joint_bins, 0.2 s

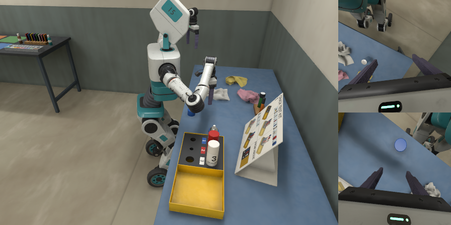R joints 68 72 -41 135 -74 115 57, 295 -298 109, 0 0 -100, -12 99 0, 85. L joints 158 67 -120 111 -54 113 -118, 315 343 257, 0 0 -100, -31 95 0, 128. Torso joints 279. Base. Camera -88 -1537 888, 9 82 -57, 99 -12 -1

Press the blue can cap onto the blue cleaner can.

128 128 128 129 129 128 128 169 129 128 128 129 128 128 128 255 128 107 128 128
